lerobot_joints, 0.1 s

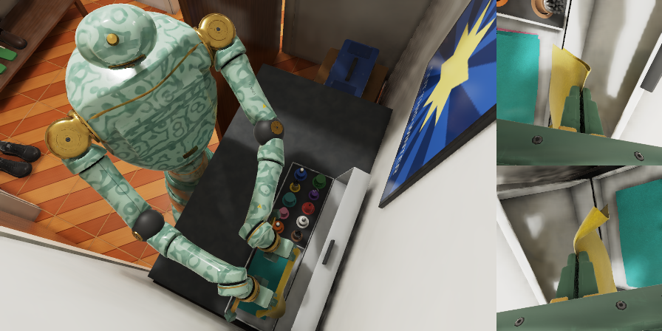R joints 53 2 -26 54 46 -79 -72, 673 -103 184, 51 23 -83, -76 -34 -56, 2. L joints 67 -3 -75 54 57 -98 22, 612 28 185, 50 23 -83, 76 35 55, 2. Torso joints 478. Base. Camera 657 -117 1299, -30 20 -93, 65 76 -5
{"right_j1.pos": 52.9, "right_j2.pos": 1.7, "right_j3.pos": -25.7, "right_j4.pos": 53.9, "right_j5.pos": 46.0, "right_j6.pos": -79.0, "right_j7.pos": -72.4, "right_grip.pos": 2, "left_j1.pos": 67.0, "left_j2.pos": -2.9, "left_j3.pos": -74.6, "left_j4.pos": 54.0, "left_j5.pos": 57.0, "left_j6.pos": -98.2, "left_j7.pos": 21.9, "left_grip.pos": 2, "t1.pos": 477.8, "forward.pos": 0.0, "left.pos": 0.0, "turn_left.pos": 0.0}

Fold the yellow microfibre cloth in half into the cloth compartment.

{"right_j1.pos": 54.9, "right_j2.pos": 0.5, "right_j3.pos": -26.3, "right_j4.pos": 49.0, "right_j5.pos": 45.0, "right_j6.pos": -73.9, "right_j7.pos": -74.9, "right_grip.pos": 3, "left_j1.pos": 67.6, "left_j2.pos": -3.2, "left_j3.pos": -75.4, "left_j4.pos": 50.9, "left_j5.pos": 54.9, "left_j6.pos": -94.3, "left_j7.pos": 19.2, "left_grip.pos": 3, "t1.pos": 477.8, "forward.pos": 0.0, "left.pos": 0.0, "turn_left.pos": 0.0}
